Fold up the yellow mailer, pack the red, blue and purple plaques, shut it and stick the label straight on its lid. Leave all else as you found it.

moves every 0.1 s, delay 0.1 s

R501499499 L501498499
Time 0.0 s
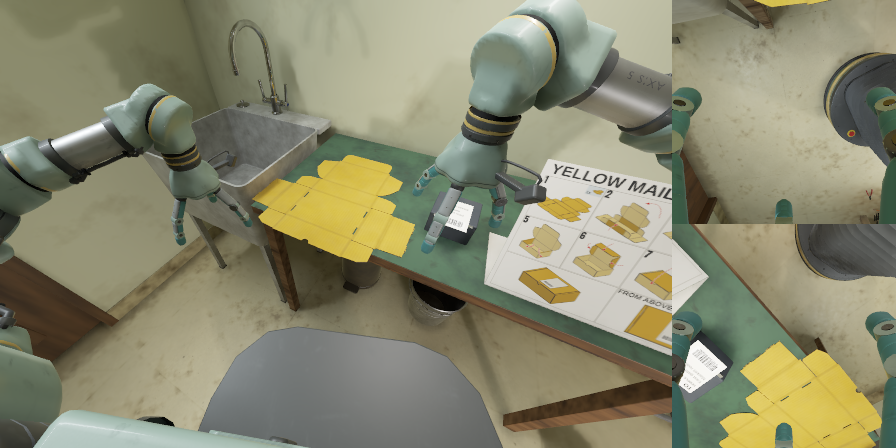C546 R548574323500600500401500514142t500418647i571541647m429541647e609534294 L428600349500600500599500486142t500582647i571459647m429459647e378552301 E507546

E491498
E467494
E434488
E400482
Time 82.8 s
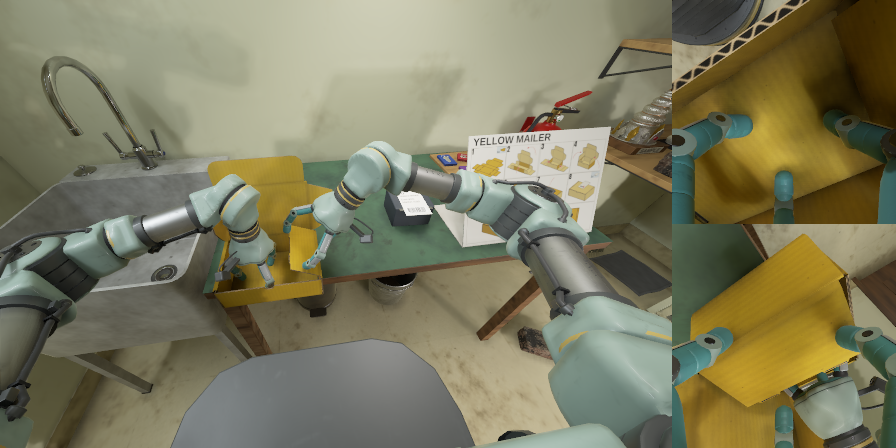C544 R482606341444583493432450447096t500444647i549528647m452528647e581569325 L452628336499600501401499486066t500545646i533481644m466480645e393574298 E491543

R498517496494518481500t500515499i480488498m520488498
R500515496496515484500t500524496i469482492m531482492
R501514496497514486500t500528494i467480489m532482489
R500512496498511488500t500495501i511505502m488507502
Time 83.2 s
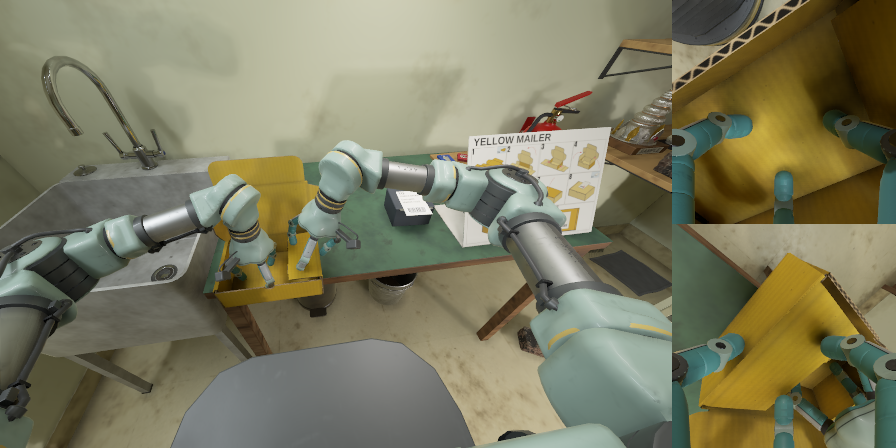C544 R482612340464593496412465468060t500457646i531519645m470517645e571563329 L452628336499600501401499486066t500545646i533481644m466480645e394574298 E491543

R499511495499508490500t500494502i521510506m482511506
R498510494499506492500t500489502i530514507m479512506
R500509497500505493500t500499500i518507502m494503501
R501508498500504494500t500502500i512503501
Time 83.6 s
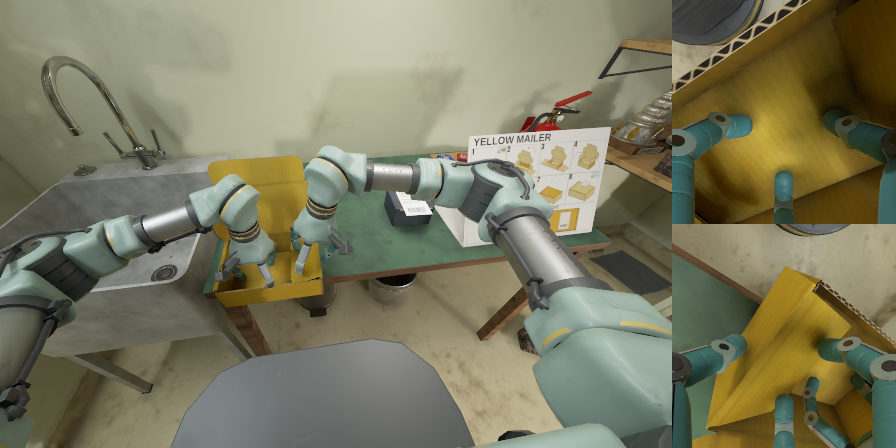C544 R482615339475597497406475478070t500455647i537523647m465520646e566561330 L453628336499600501401499486066t500545646i533481644m466480645e394574298 E491543

R502508498500504494500t500504500i501498500m504498500
R502508497500504493500t500505500i492495500
R501507497500504493500t500505500i491495499
R501506498500503494500i490495499
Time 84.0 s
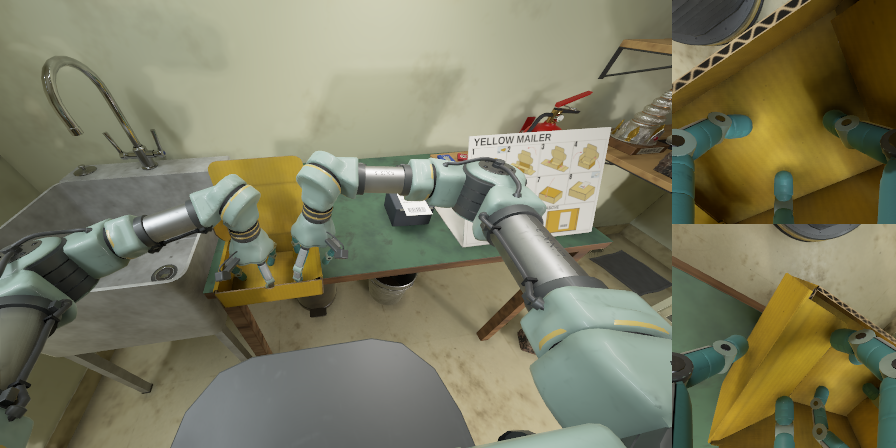C544 R483618339482598499403482483073t500458647i544525647m464522647e563561330 L453628336499600501401499486066t500545646i533481644m466480645e394574298 E491543

R501505498499502496500t500504499i497498499m505496499
Rt500513496i486492496m517489495
R501502499499501499500t500522493i476485492m528483489
R501501500500501499500t500520493i477487492
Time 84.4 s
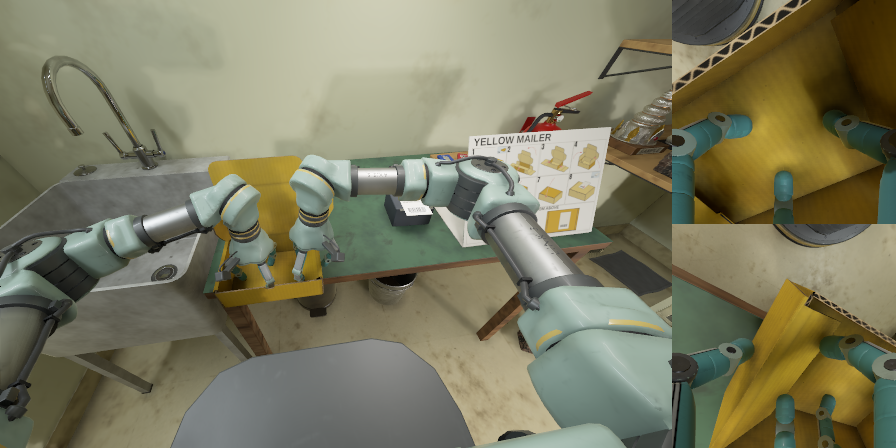C544 R483620338487599499402487486059t500465646i534520646m469520646e560560331 L453628336499600501401499486066t500545646i533481644m466480645e394574298 E491543

Rt500515496i492495498m511491496
R497499499t500505500i509505504m493501504
Rt500501501i515508506m488504506
Rt500500501i513507504m487504505
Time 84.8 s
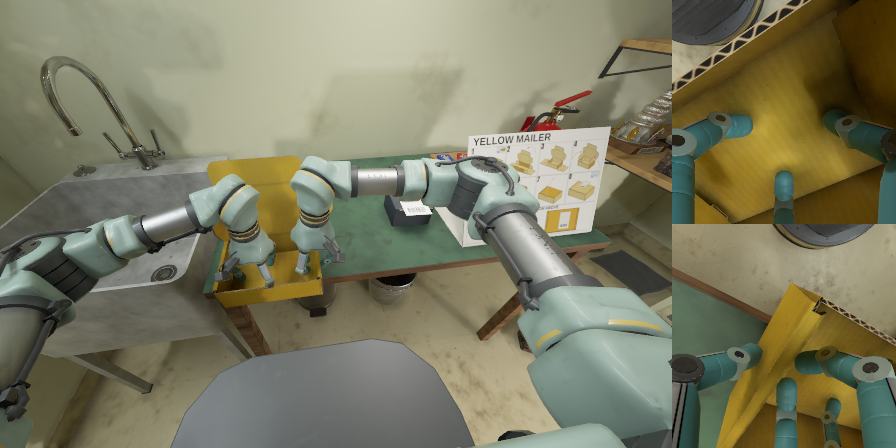C544 R484620338488599499402488487028t500471645i518511642m488510640e560560331 L452628336499600501401499486066t500546646i533481644m466480645e393574298 E491543

Ri508504502m491502503
Rt500502500i505503501m494501502
Rt500502500
Rm496500501
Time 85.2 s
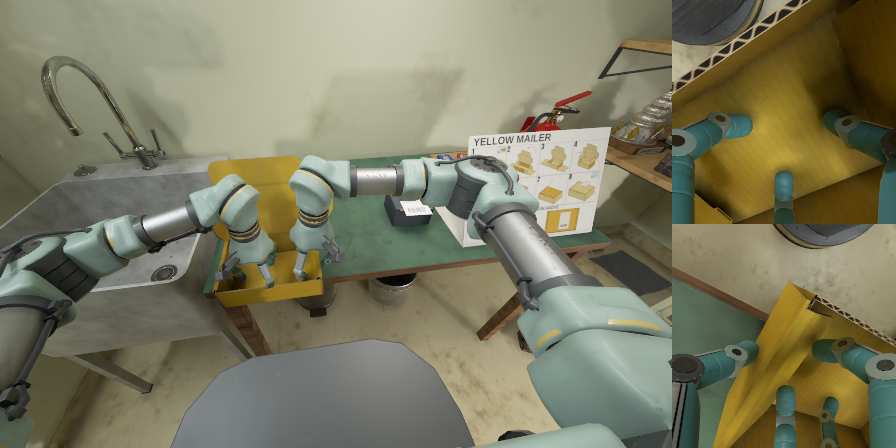C544 R484620338488599499402488487048t500468647i531518646m477515645e560560331 L452628336499600501401499486066t500545646i533481644m466480645e393574298 E491543

Rt500502499i501501500
R499502500500500499500t500501499m497500500
R500503500500500498500t500500499i498499501m497500501
R502506500500500496500i497498501m497500501
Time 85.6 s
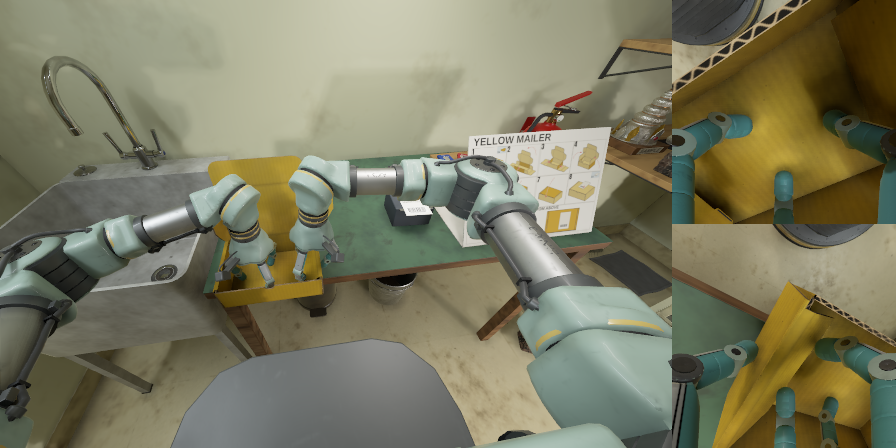C544 R484620338488599499402488487052t500467647i533519646m474517646e560560331 L452628336499600501401499486066t500545646i533481644m466480645e393574298 E491543

R504508501501500494500t500504499i495497499m504496499
R505509501501500493500t500515496i483490494m517488493
R505508501501500492500t500526490i470483485m531480483
R505507501t500529486i467481480m534478477
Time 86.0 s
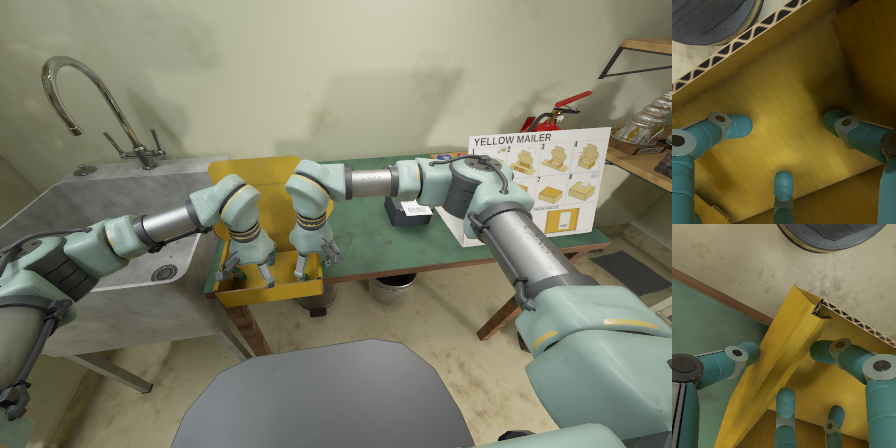C544 R485622338494600500401494487042t500471645i526515645m477516645e558559331 L453628336499600501401499486066t500545646i533481644m466480645e394574298 E491543

R503505501501500496500i478486485m524483482
Rt500528486i484486488m517483486
R503504501i485486490m516483488
R503504501i485485489m516483487
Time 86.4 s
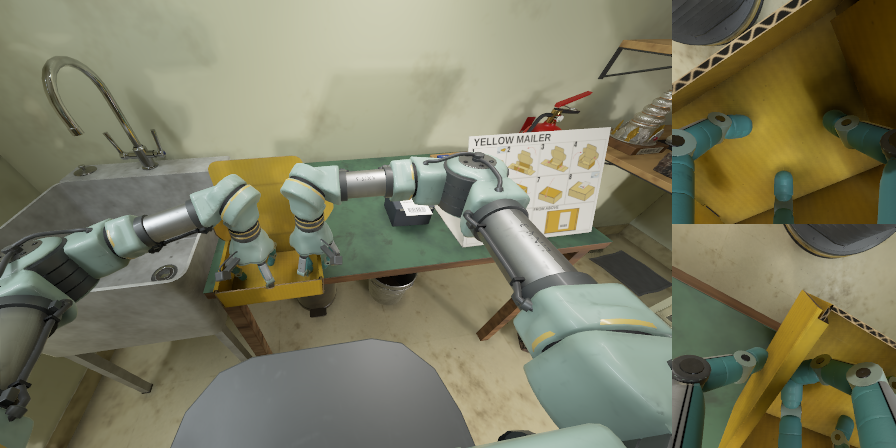C544 R486623339499600501401499487015t500477644i507510638m496510637e556558331 L453628336499600501401499486066t500545646i533480644m466480645e394574299 E491543

R504504502m516482486
hold
R504503502
hold
R504502501
hold
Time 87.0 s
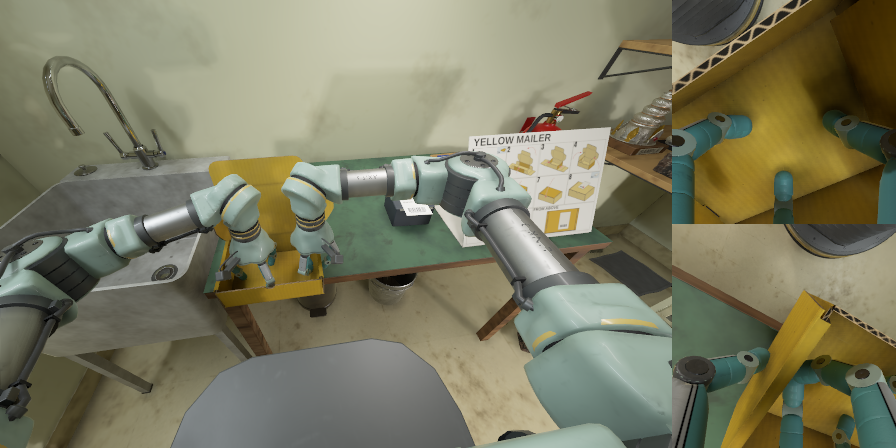C544 R486623339499600501401499487015t500479645i507512639m496512639e556558331 L453628336499600501401499486066t500545646i533480644m466480645e394574299 E491543

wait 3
R503505501
R503510501
R504514502
R505518502
R505518502
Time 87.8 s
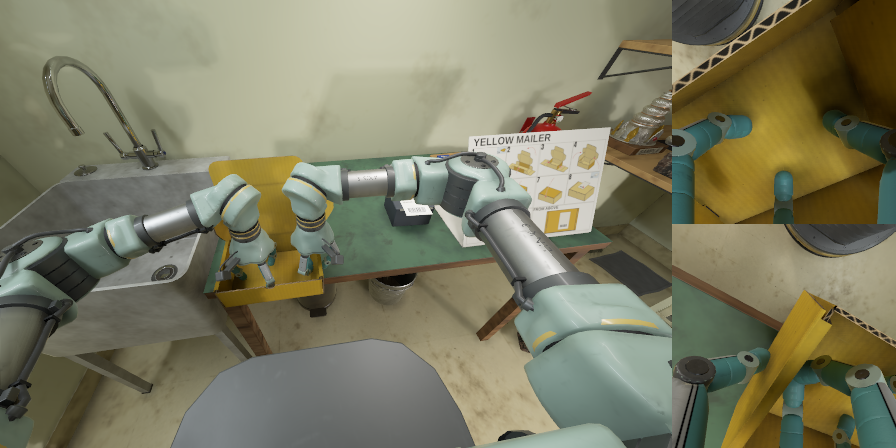C544 R486623339499600501401499487015t500479644i507512639m497512638e557558332 L453628336499600501401499486066t500545646i533480644m466480645e394574299 E491543

hold
R503512501t500523487i485482487m516480485
R501506501t500519490i486485488m514482487
R498502500t500512495i490492493m510489492
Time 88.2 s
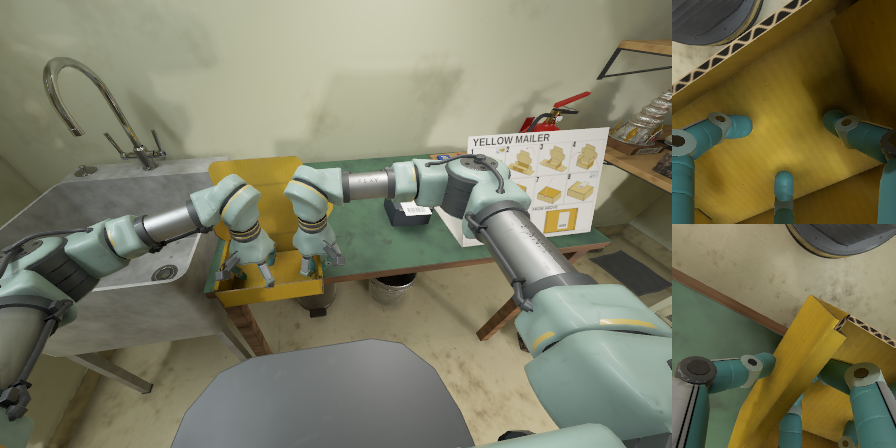C544 R488625340500600501401500487004t500487640i508507638m497507638e557559332 L452628336499600501401499486066t500545646i533481644m466480645e394574299 E491543

R498501500t500507498i495495497m505492496
R498494500t500504500i499497500m501495499
R499485501t500502500i501500501m499497500
R498468501t500502499m500499500
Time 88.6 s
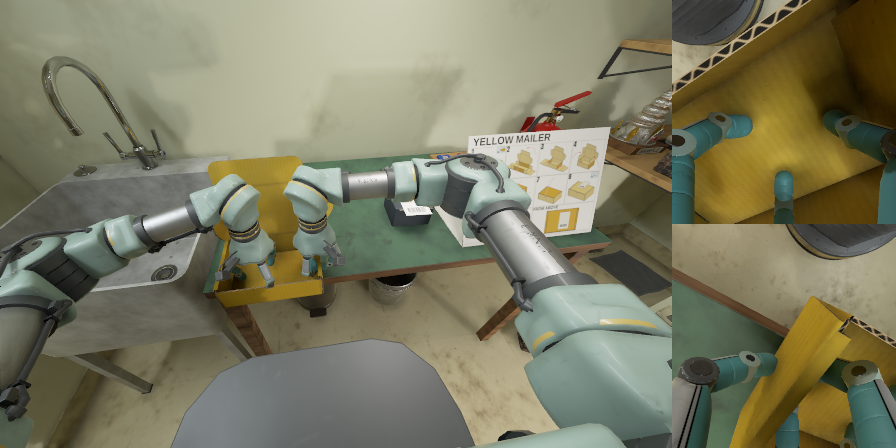C544 R488624339500600501401500487005t500485642i508506639m497506639e557559331 L452628336499600501401499486066t500545646i533481644m466480645e393574299 E491543

R499453501t500504498i497499499m503499499
R503448502t500503498i498499499m502500499
R508455503t500501498i499500499m501500499
R511474504t500499498i501501499m499501499
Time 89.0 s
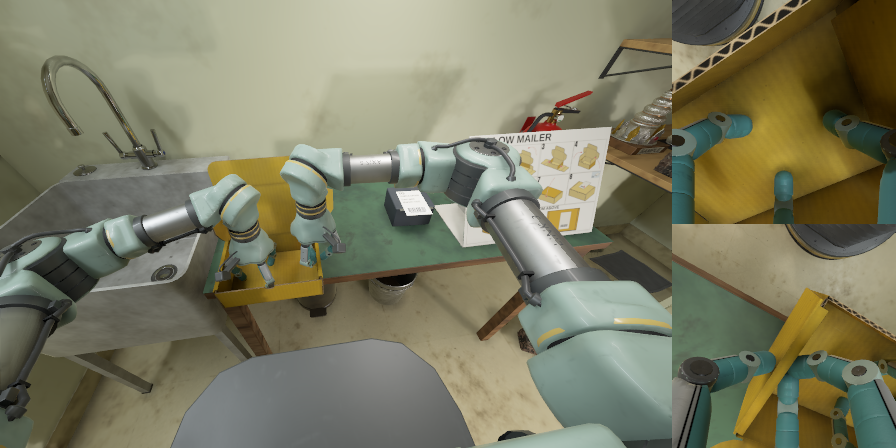C544 R488613339500600501401500487007t500484643i509507640m496507640e557551331 L453628336499600501401499486066t500545646i533481644m466480645e394574298 E491543

R511495504t500492502i507504502m489505503
R509511503t500490504i510505505m485506505
R505518502t500491505i511505506m485506506
R502517501t500494503i508504504m489504504
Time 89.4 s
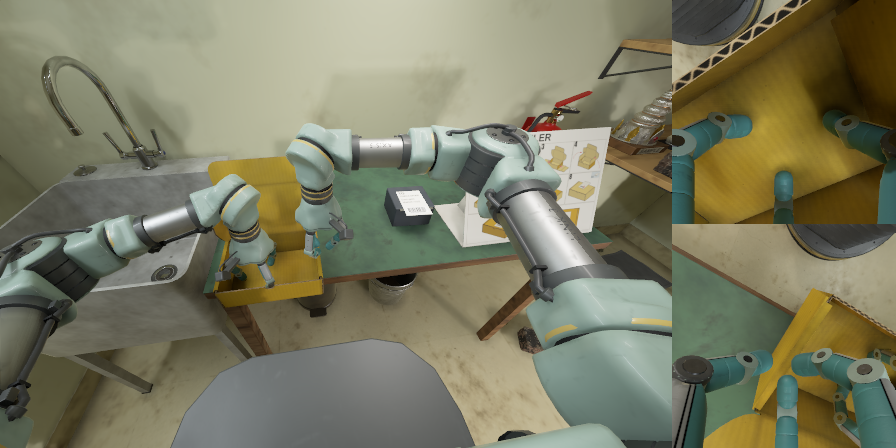C544 R491608340500600501401500487020t500479643i515509642m488510642e560547330 L453628336499600501401499486066t500545646i533481644m466480645e394574298 E491543

R500513500i505503502
Ri505503502m495502502
Ri506503503m494502503
R501509500499500499500i507504504m493502503
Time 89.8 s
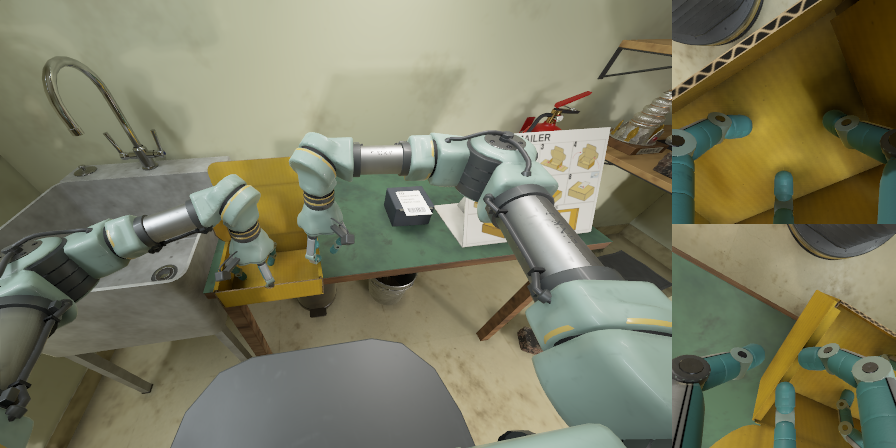C544 R491611341499600501401499487032t500473646i519511644m481512644e561550331 L452628336499600501401499486066t500545646i533480644m466480645e394574299 E491543

Ri508504504m492503504
Ri509505505m491503504
R501509500m490503504
R501505500t500498500i512506505m488504505
R502497500i513507505m487505505
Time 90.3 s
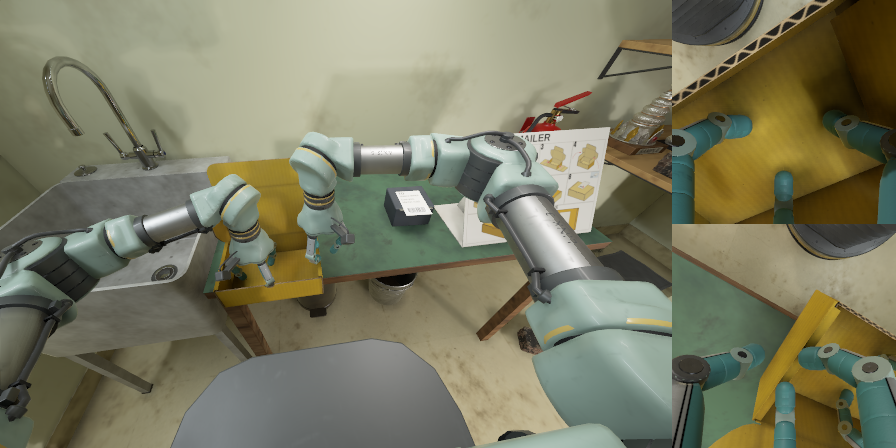C544 R491611341499600501401499486032t500473646i519511644m481512644e561550331 L452628336499600501401499486066t500545646i533480644m466480645e394574299 E491543

R505485501500499500500t500497500i516509505m484506505
R508473502501496503500i516508504m484506503
R512466504502491509500t500496501i508504501m492504501
R519469507504483517500i497498498m503500498
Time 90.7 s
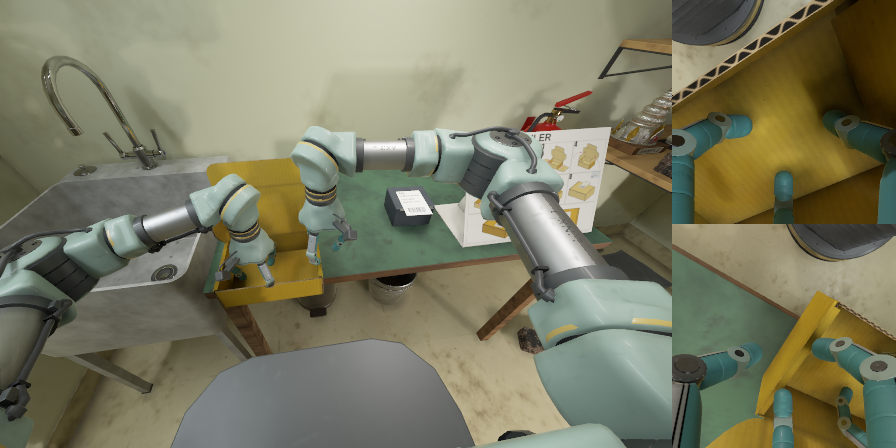C544 R493607341498600501401498485054t500470646i533519649m467517649e563547330 L453627336499600501401499486066t500545646i533481644m466480645e394574298 E491543

R524478510505476524500t500496500m505499498
R528485513506471528500
R529488514506470530500t500497500i500500499m500500499
R528489515507469531500
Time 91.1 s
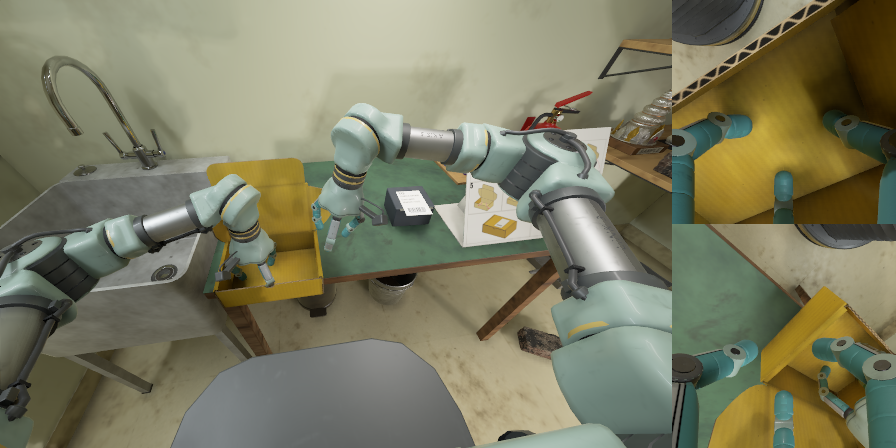C544 R498599344475597502410478463054t500466647i531517647m469518647e581549326 L452628336499600501401499486066t500545646i533481644m466480645e394574298 E491543

R525492516509470531500t500497500i503502500m498502500
R519497518513472531500t500497500
R513502520517475531500t500496500i503502500m497502500
R508507522520477531500
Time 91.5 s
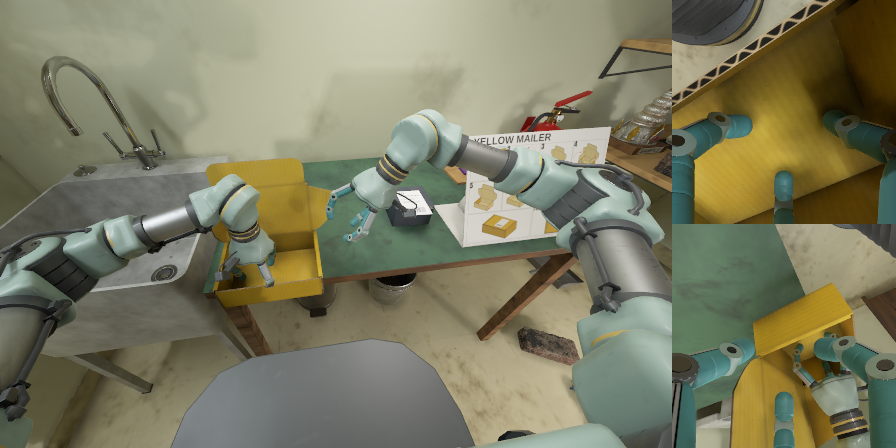C544 R506596348444583497440457433059t500463647i533519647m468519647e599560318 L452628336499600501401499486066t500545646i533481644m466480645e393574298 E491543

R505510524522478531500t500496500i503502500m496502500
R503512525522479531500
R497511522521481529500t500495500i505503500m495502500
R486509516517485524500m496502500
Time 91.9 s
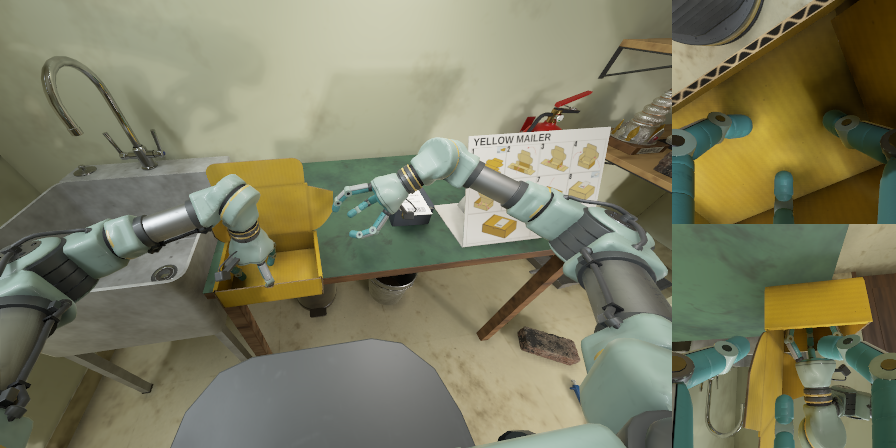C544 R507598356420559495475460412067t500458647i536520647m464521647e605574311 L452628336499600501401499486066t500545646i533481644m466480645e393574298 E491543

R474506507513490517500i503502500
R464503497
R466500487504498504500
R477498478502500502500
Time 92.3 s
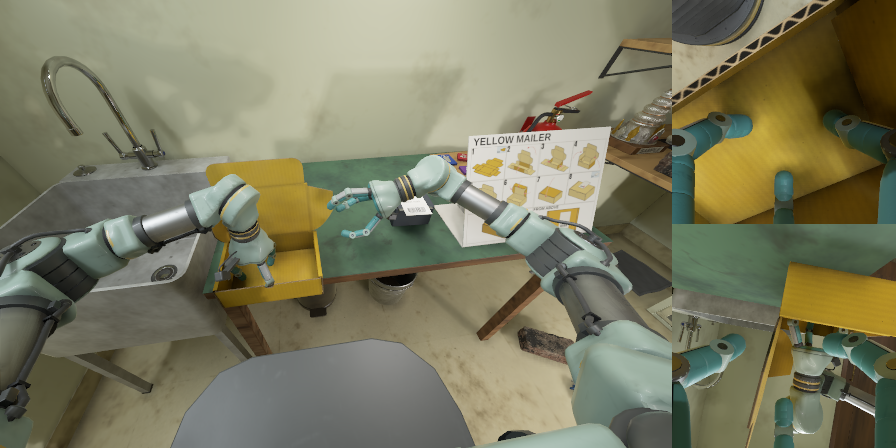C544 R501600359409541491496471404074t500455647i539523647m461523647e600585312 L452628336499600501401499486066t500545646i533481644m466480645e393574298 E491543

R489499471503501501500
R497500467504503502500
R497501466505504502500
R493502466506505503500
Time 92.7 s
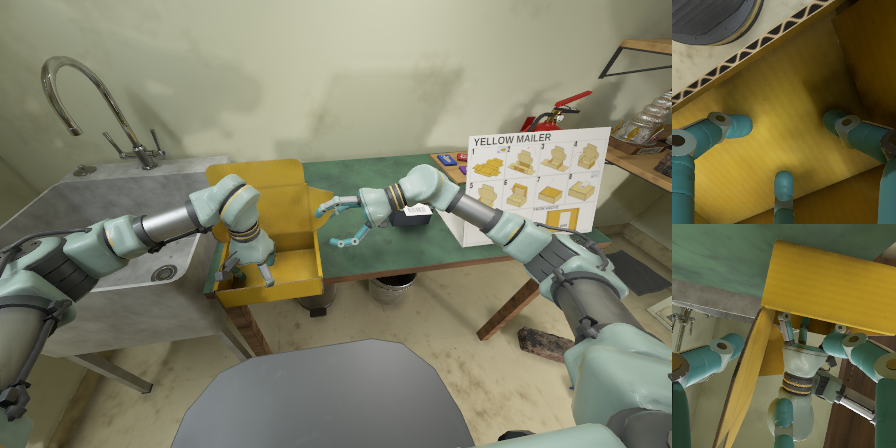C544 R496600352408540494496475403075t500454647i539523647m461523647e601587309 L452628336499600501401499486066t500545646i533481644m466480645e393574298 E491543

R486502467508505504500
R478501471509506504500t500504500
R471499478511507504500
R463497487513508504500t500505500
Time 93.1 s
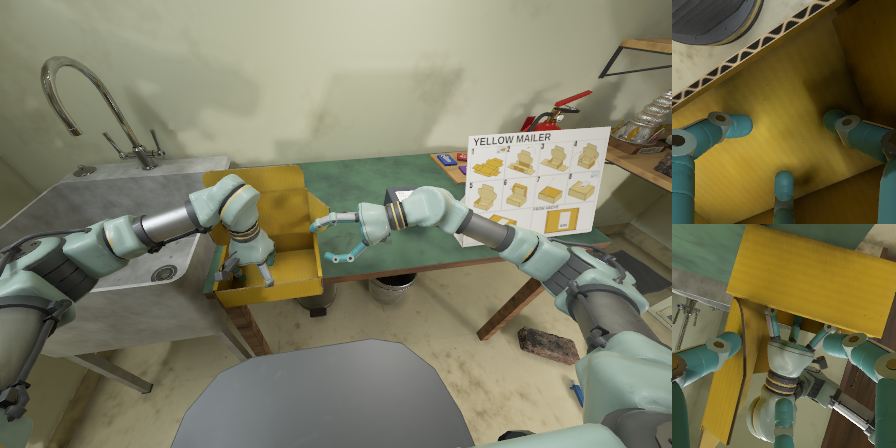C544 R492601342407537503490483402077t500452647i539523647m461523647e606590304 L452628336499600501401499486066t500546646i533481644m466481645e393574298 E491543

R457497496515509503500t500505499
R454498505517510501500t500505499
R456499514518511499500
R462502521517512498500
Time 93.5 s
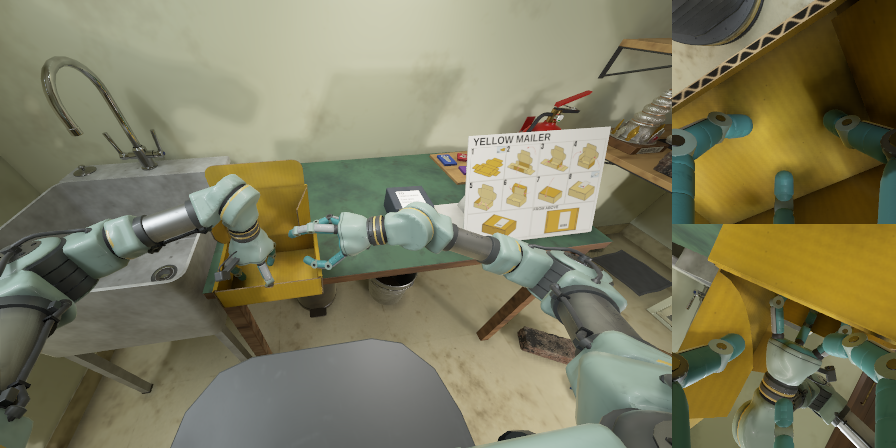C544 R481600340407532518480497402074t500455646i539523647m461523647e600594307 L452628336499600501401499486066t500546646i533481644m466480645e393574298 E491543

R471503525514511497500
R480503523510508497500t500499501e474510508
R488503517t500497501e484503507
R493502511503502499500t500496501e492500505
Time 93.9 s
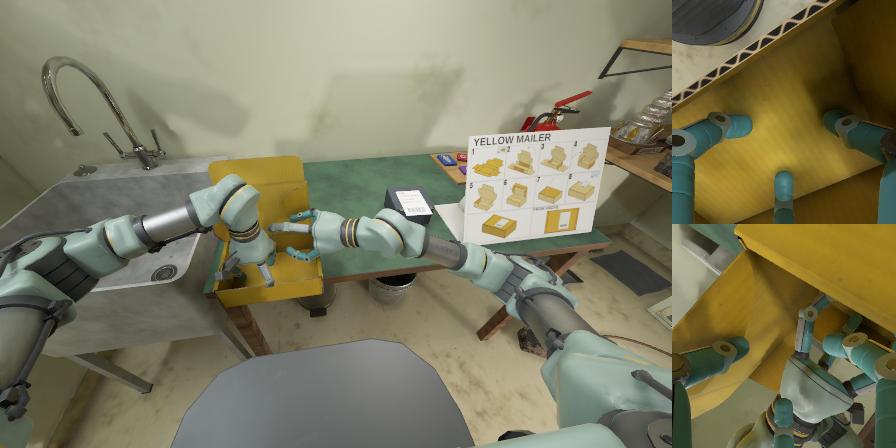C544 R471601347411531534469514406072t500459646i539523647m461523647e588601310 L452628336499600501401499486066t500545646i533481644m466480645e393574298 E491543

R499500502500500500500t500495501
R505498493497498501500t500494501
R515496484492494502500t500493501
R526495476487490503500t500493501
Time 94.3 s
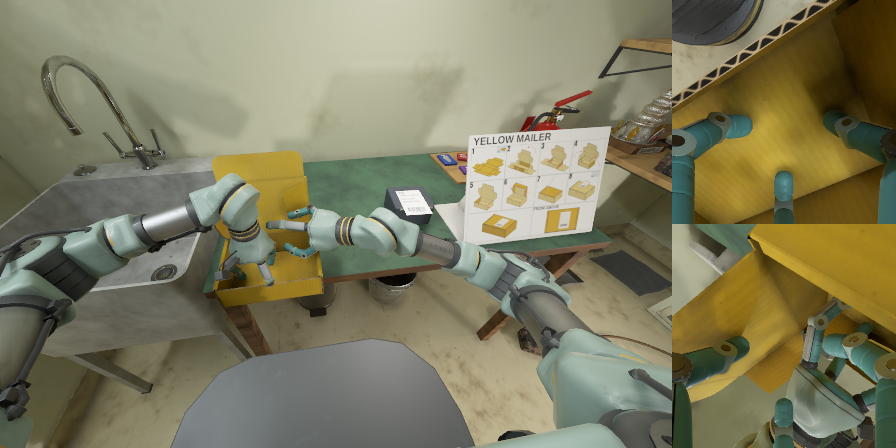C544 R470601349412531535468516406072t500458646i539523647m461523647e587600311 L452627336499600501401499486066t500545646i533481644m466480645e393574299 E491543

R536495474483488503500
R544496480482488502500
R548498488482488501500t500498500e541479482
R548498496485490500500e534488480
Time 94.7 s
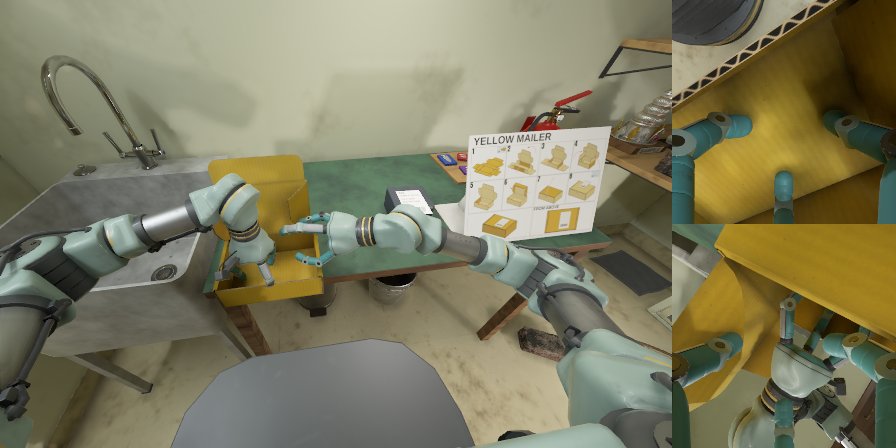C544 R479600341408532520479500402076t500452647i539523647m461523647e599594308 L452627336499600501401499486066t500545646i533481644m466480645e393574298 E491543

R544499500489492500500t500502499
R532499501493494500500t500503499
hold
hold
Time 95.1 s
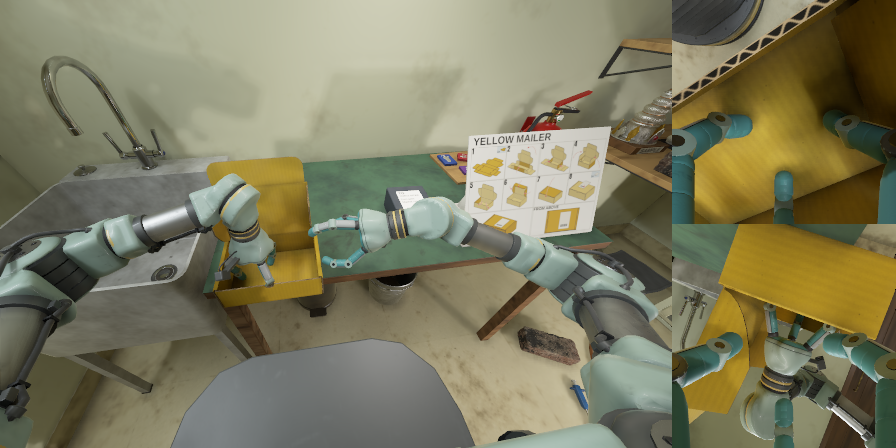C544 R494600340406534507488486402076t500453647i539523647m461523647e609590302 L452627336499600501401499486066t500545646i533481644m466480645e393574298 E491543

hold
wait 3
R499500500
R500501501
hold
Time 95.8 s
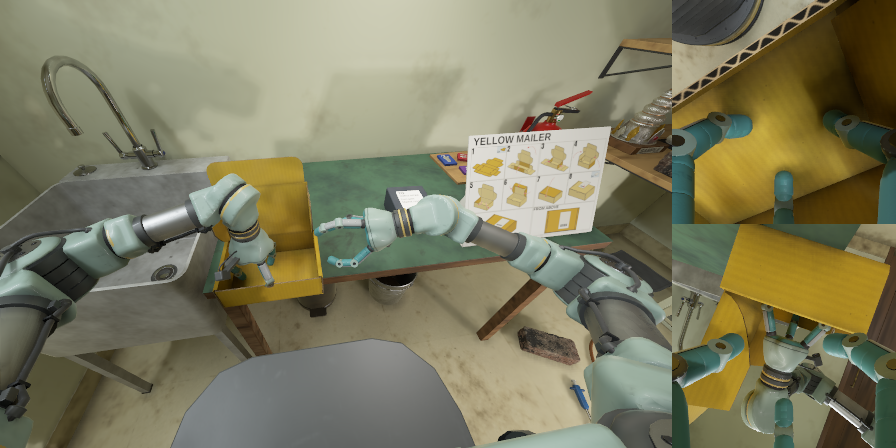C544 R496600340406534505490485402075t500454646i539523647m461523647e610590301 L452627336499600501401499486066t500545646i533481644m466480645e393574298 E491543

hold
hold
R511498499t500499500i501501500m499501500 L500510500
R524498499500501498500 L502509502
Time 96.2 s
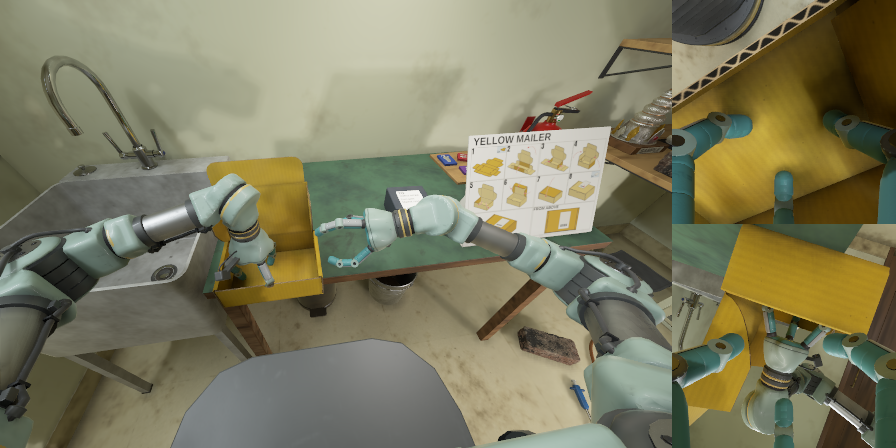C544 R496601340406534505490485402075t500454646i539523647m461523647e610590301 L452627336499600501401499486066t500545646i533481644m466480645e393574298 E491543

R542497497499501492500 L506507507
R554497496498501484500 L511506512
R559496495496502473500 L518506517
R559498493495502465500 L524506522500500499500
